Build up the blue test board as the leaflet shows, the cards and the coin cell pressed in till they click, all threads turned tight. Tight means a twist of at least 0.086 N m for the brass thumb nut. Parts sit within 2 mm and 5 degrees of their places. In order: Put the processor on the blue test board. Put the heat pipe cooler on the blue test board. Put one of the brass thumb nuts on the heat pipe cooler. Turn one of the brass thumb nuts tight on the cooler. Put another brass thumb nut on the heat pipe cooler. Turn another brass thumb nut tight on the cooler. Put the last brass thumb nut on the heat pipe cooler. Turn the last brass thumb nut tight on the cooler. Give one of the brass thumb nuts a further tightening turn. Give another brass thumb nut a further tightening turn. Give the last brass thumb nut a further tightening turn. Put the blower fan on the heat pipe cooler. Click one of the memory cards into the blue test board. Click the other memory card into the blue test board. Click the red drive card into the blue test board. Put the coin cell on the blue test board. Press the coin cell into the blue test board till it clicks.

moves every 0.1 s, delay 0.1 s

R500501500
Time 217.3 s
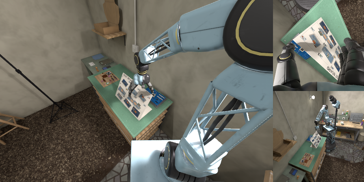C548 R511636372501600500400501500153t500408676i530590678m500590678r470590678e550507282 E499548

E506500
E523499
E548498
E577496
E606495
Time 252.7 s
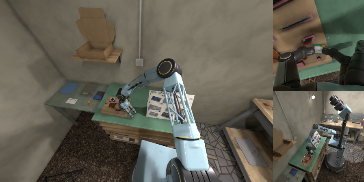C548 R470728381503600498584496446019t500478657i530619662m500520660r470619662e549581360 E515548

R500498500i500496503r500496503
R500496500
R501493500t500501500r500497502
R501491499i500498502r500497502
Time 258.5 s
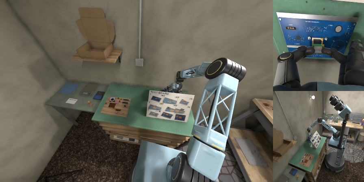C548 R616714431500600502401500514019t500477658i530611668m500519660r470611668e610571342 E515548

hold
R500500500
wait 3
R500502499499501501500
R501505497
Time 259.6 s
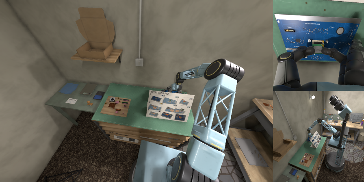C548 R617717430500600501401500515019t500477658i530611668m500519660r470611668e611573343 E515548

R500505500
R499503500
hold
hold
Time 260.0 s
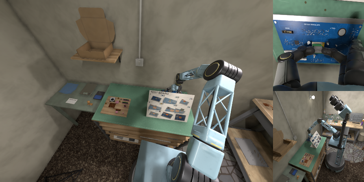C548 R617720430500600500401500515019t500477658i530611668m500519660r470611668e611575343 E515548

hold
R500500500
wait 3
R500501500
R501502500
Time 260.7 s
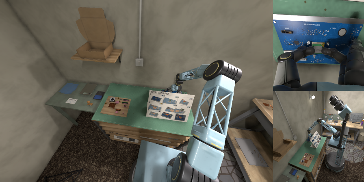C548 R617720430500600500401500515019t500477658i530611668m500519660r470611668e611575343 E515548

R501503500
R500503500
R500503500
hold
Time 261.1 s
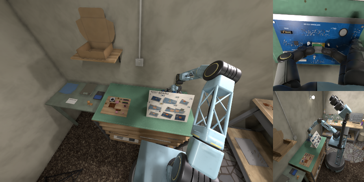C548 R617722430500600500401500515019t500477658i530611668m500519660r470611668e611576344 E515548

hold
hold
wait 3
Rt500501499i500501500m500499500
R500499500t500500501m500499500
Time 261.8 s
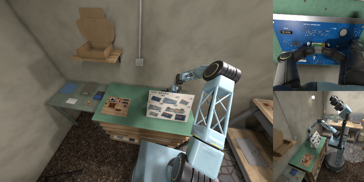C548 R617722430499600500401499515019t500477658i530611668m500519660r470611668e611576344 E515548

Rt500499500m500501500
Ri500499501
Rt500498500i500497502m500502500
Rt500496500i500505496m500505500r500506496
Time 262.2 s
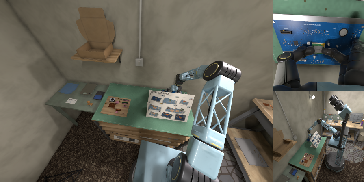C548 R617722430500600500401500515020t500476658i530611668m500520660r470611668e611576344 E515548

R500498500t500497500i500509493m500504500r500508494
R500497500
R500494499i500507494r500506495
R500492499i500505495r500506495
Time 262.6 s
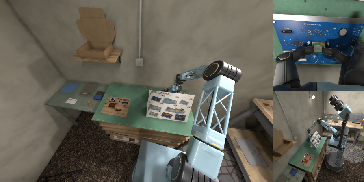C548 R617721430500600500401500515027t500474658i530619662m500524660r470618662e611576344 E515548

R500488500i500505496r500505496
R500485500
R500482500r500502498
R500481499t500501500
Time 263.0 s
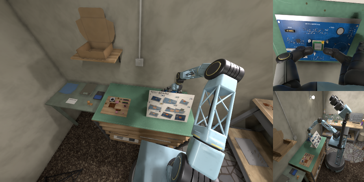C548 R617716430500600500401500515028t500473658i530625657m500524660r470624658e611573342 E515548

R500483500
R501487500
R501493500
hold
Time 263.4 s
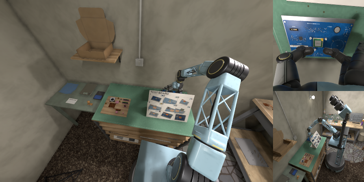C548 R617710430500600500401500515027t500474658i530624657m500524660r470625657e610569340 E515548

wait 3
Rt500497503i500499501m500503503r500498502
Rt500484513i500491507m500517513r500491508
Rt500461521i500479515m500541520r500479515
Rt500446516i500477516m500550515r500471518
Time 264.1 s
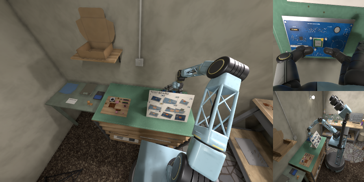C548 R617709430500600500401500515036t500470662i530622660m500529666r470622659e610569340 E515548

Rt500453506i500476513m500542504r500475513
Rt500473499
Rt500485496m500515497
hold
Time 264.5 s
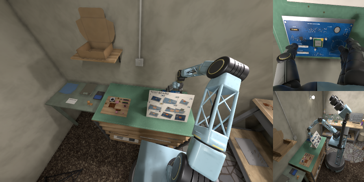C548 R617709430500600500401500515144t500415678i530593677m500582680r470592677e610569340 E515548

Rt500495498m500505499
R496499500500498501500t500501499i500496500m500495500r500495501
R490497500500495501500t500505499i500493500m500490500r500492500
R481497499500492500500t500509500i500491500m500489500r500490500
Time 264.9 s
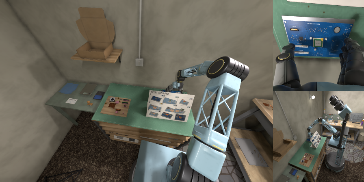C548 R616709430499600500401499514153t500409676i530589678m500589678r470589678e610569340 E515548

R472497499500488500500t500510500i500490500m500490500r500490500
R462497499499484500500t500510500i500490500m500490500r500490500
R452497499499479501500t500508500i500490500m500490500r500490500
R443497500499476501500t500506500i500490500m500489500r500489500e486498506
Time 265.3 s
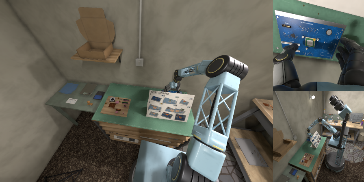C548 R606708429499600499400499499131t500421676i530576678m500574678r470576678e607567340 E515548

R440498500499475500500t500506500i500489500m500489500r500489500e484500508
R441498500498475500500t500507500i500489500m500489500r500489500e481502509
R441498501498476500500t500508500i500489500m500489500r500489500
R441499501499476501500t500509499i500489500m500489500r500489500
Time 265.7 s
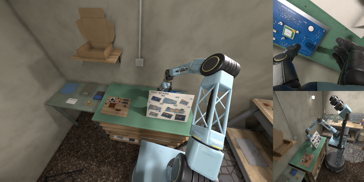C548 R583708430499600497406498465109t500428677i530563678m500561678r470562678e600566343 E515548

R440499501499476501500t500509499i500489500m500489500r500489500
R441499500499476500500t500510500i500489500m500489500r500489500
R440499500499477500500t500510500i500489500m500488500r500489500
R440500500499478500500t500511500i500489500m500488500r500488500
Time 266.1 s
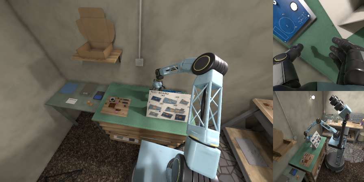C548 R559707430500600495423497436086t500438676i530550678m500547678r470549678e591568348 E515548

R440500500499478500500t500510500i500488500m500488500r500488500
R441500499499479499500t500510500i500488500m500489500r500488500
R440500497499480499500t500510500i500488500m500489500r500489500
R440500495499481499500t500511500i500494500m500494500r500495500
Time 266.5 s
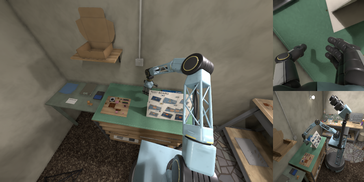C548 R535707430503600494447497415060t500450676i530536678m500533678r470534678e579571353 E515548

R440500494499482500500t500512500i500494500m500496500r500495500
R440500491500484500500t500512500
R441501489500486500500t500512500r500497500
R442501486500489500500t500503499i500497499m500498499r500497499
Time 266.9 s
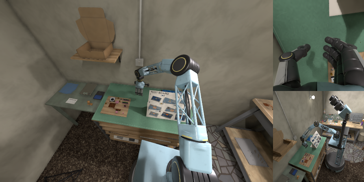C548 R511707428505600494470496405040t500463676i530527678m500526678r470527678e566574356 E515548

R443502483500492500500t500511497i500493498m500493498r500493498
R444501480500494500500t500503500i500499500m500499500r500499500
R445501476t500504499i500499500m500499500r500499500e469503500
R447502473t500511497i500496499m500496499r500496499
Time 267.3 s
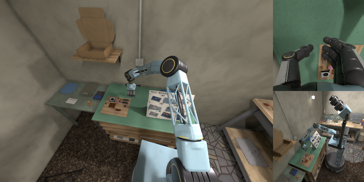C548 R488708422507600494482495402027t500472675i530523677m500522677r470522677e552576357 E515548

R450503469t500500501i500502501m500503501r500503501
R453504464i500503501
R456504460m500504501r500504501
R461504456
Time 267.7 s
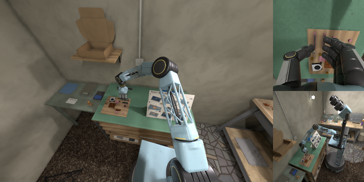C548 R467709410507600494483496402026t500475675i530524678m500524678r470524678e539577356 E515548

R465505452
R471506454
R479506460
R487506470
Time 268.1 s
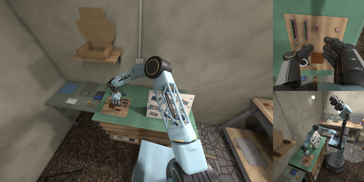C548 R452711392507600495483496402030t500473676i530525678m500525678r470525678e529573352 E515548

R492506478
R496506485
R497506490
R499505494
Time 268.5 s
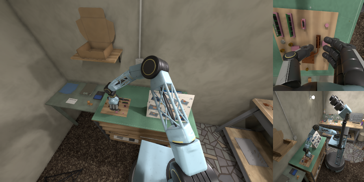C548 R448714382506600495483496402030t500472676i530525678m500525678r470525678e525571350 E515548

R500503497
hold
hold
hold
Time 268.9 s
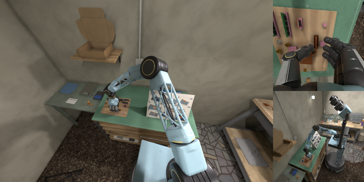C548 R448715381506600494483496402030t500472676i530525678m500525678r470525678e524572350 E515548

hold
R501502502498500501500
R501505504496499503500
R502509506493499505500
R502510507492499506500
R503512505494499504500
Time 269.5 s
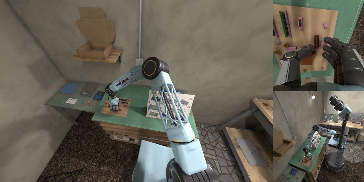C548 R448717382503599489484490402030t500472676i530525678m500525678r470525678e528576353 E515548

R501512502
R500509499
R500507499
R501505500
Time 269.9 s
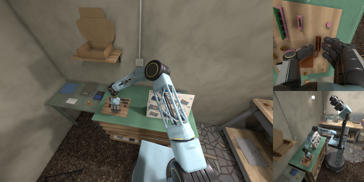C548 R448722383500599484485484402030t500472676i530525678m500525678r470525678e531582357 E515548

R500504500
hold
hold
Rt500502500i500498500m500499500r500498500
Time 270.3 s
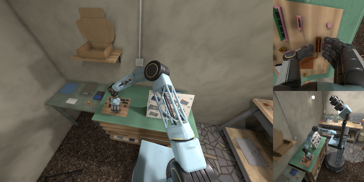C548 R448723383500599484485484402030t500472676i530525678m500525678r470525678e531583357 E515548

Rt500505500i500495500m500496500r500495500
Ri500495500
Rt500505500i500494500r500495500
Rt500505500i500494500m500496500r500495500
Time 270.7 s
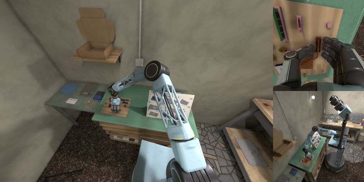C548 R448723383500599484486484402026t500476676i530521678m500525678r470522678e531583357 E515548

Rt500505500i500494500m500496500r500495500
Rt500505500i500494500r500495500
Rt500500499i500499500m500495500r500495500
Rt500499500r500495500
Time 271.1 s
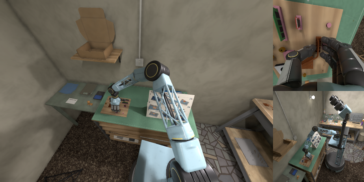C548 R448723383500599484486484402021t500480676i530516679m500525678r470516678e531583358 E515548

Rr500495500
Rm500494500r500500499
Rr500501500
hold
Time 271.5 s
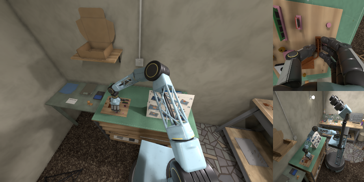C548 R448723383500599484486484402021t500479676i530515679m500524678r470512678e531583358 E515548

Rm500493500
hold
Rm500493499
Rm500492499
hold
Rm500492499
Rm500492499
Rm500492499
Rm500492499
Rm500492499
Rm500492499
Rm500492499
Rm500491499
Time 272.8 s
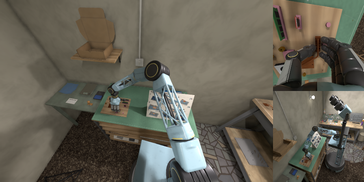C548 R448722383499599483486483402017t500479676i530515679m500519680r470514679e531583358 E515548

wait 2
Rm500491499
hold
Rm500491499
Rm500490498
Rm500490498
Rt500505498i500497499m500493497r500497499
Rt500512496i500493498m500490496r500493498
Rt500515494i500492497m500490496r500492497
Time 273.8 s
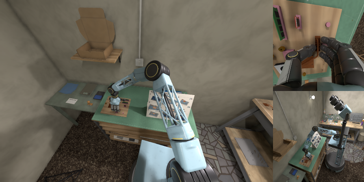C548 R448722383499599483486483402010t500480676i530515678m500514679r470513678e531583358 E515548

Rt500508497i500496498m500491497r500494498
R501501500t500503499i500499500m500494498r500496498
R501500500t500499501m500498500r500498499
R501497500t500499501m500497499r500498499
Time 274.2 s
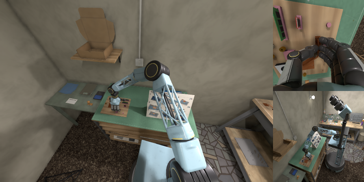C548 R448722383500599484486484402000t500488673i530510676m500510678r470511678e531582357 E515548

R501493500
R500490500t500502499i500499499m500497499r500497499
R500487500t500503499i500498499m500497499
R500488499t500504499r500497499e505495499
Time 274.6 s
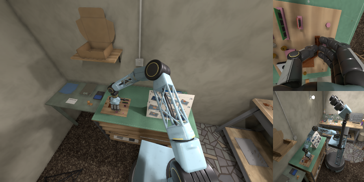C548 R448720383500599484485484402000t500487674i530510677m500508677r470509677e531581356 E515548

R501489500t500496502i500502501m500501501r500502501
Rt500499503i500499502m500499501r500499502
R500497501t500501502
Ri500496501m500498500
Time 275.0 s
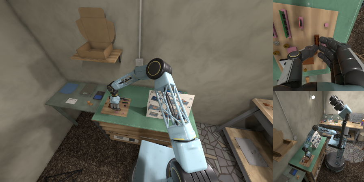C548 R449716383500599484485485402000t500486675i530510678m500509678r470509677e533578356 E515548

Rt500505500i500497500
Rt500505498i500497499m500496499r500497499
Rt500508496i500496498m500494498r500495498
Rt500503499i500498499m500496499r500499499
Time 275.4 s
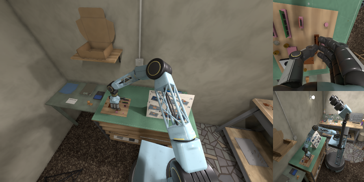C548 R448716383500599484485484402000t500488676i530507678m500509679r470506678e533579356 E515548

Rm500497499
Rt500498500i500505501m500501499r500506501
Rt500490500i500514501m500509499r500513501
Rt500485500i500519501m500515499r500519501
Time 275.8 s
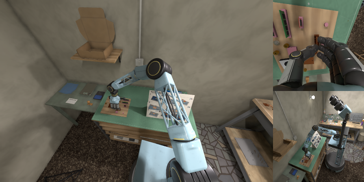C548 R448716383500599484485484402000t500489676i530505677m500509679r470506677e533579356 E515548

Rt500486500i500516500m500515500r500516500
hold
Rr500504500
hold
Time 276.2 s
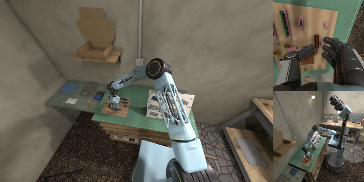C548 R448716383500599484485484402027t500474676i530524678m500524678r470524678e533579356 E515548

hold
R500502500501498500500
R499504501502496500500
R498507501504494500500
R498509502505493500500
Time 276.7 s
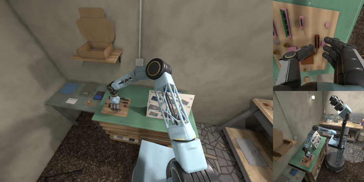C548 R448717383500599485488486402030t500473676i530525678m500526678r470525678e532579356 E515548

R499510501504495500500
R500510500
R500509500
R501507500
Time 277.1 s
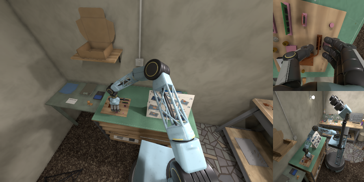C548 R448720384501600490494490401030t500473676i530526678m500526678r470525678e530580356 E515548

R500505500
R501504500t500501500i500499500m500498500r500499500
R501503501t500504500i500496500m500496500r500495500
R501503503t500505500i500495500
